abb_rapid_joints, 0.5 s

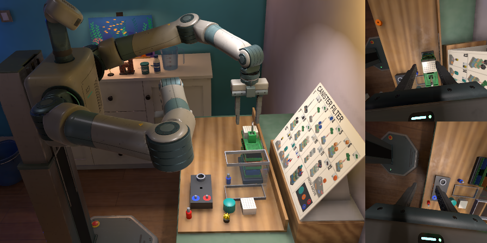R joints 97 35 -93 133 -85 87 8, 427 -119 977, 0 0 -100, 100 1 0, 63. L joints 105 10 -106 70 108 -83 -32, 700 15 1024, 0 0 -100, 100 1 0, 63. Torso joints 695. Base. Camera 513 -1119 1720, -5 85 -52, 100 2 -5
T_ROB_R: MoveAbsJ [96.7,34.6,-92.7,133.2,-85.3,86.9,7.6], vmax, fine, tool0;
T_ROB_R: g_MoveTo 63.3;
T_ROB_L: MoveAbsJ [105.2,9.6,-105.7,69.7,108.3,-83.4,-32.2], vmax, fine, tool0;
T_ROB_L: g_MoveTo 63.3;
Set_torso [695.2];
Set_base [0.0,0.0,0.0];

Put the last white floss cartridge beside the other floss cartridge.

T_ROB_R: MoveAbsJ [94.0,50.9,-95.7,127.4,-89.6,86.3,-15.5], vmax, fine, tool0;
T_ROB_L: MoveAbsJ [110.2,25.6,-106.9,93.1,107.7,-81.6,-25.6], vmax, fine, tool0;
Set_base [0.1,0.1,0.0];
